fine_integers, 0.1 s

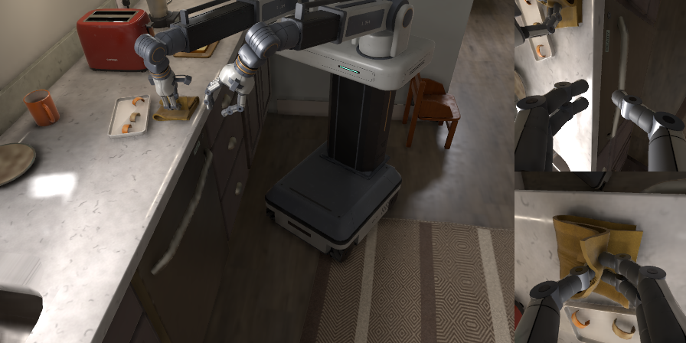R 660 -205 962, -28 -22 -94, 73 58 -35, 0, tips 0 -10 145, 12 6 146, -12 7 147. L 667 21 1040, 29 -49 -82, -42 70 -57, 27, tips 0 22 145, 12 -21 146, -12 -21 146. Camera 1281 789 1682, -51 -53 -68, -67 74 -7
66036,-20486,96236,-12813,-26478,4800,0,0,-984,14517,1152,595,14582,-1151,702,14655,66730,2088,104023,-7608,27571,-8659,2663,0,2236,14547,1152,-2146,14649,-1151,-2127,14639

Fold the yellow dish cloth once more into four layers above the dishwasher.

65883,-20546,96383,-12744,-26510,4737,0,0,276,13920,1152,-293,14190,-1152,-293,14220,66730,2095,104024,-7608,27571,-8660,2643,0,2217,14543,1152,-2134,14642,-1151,-2170,14703
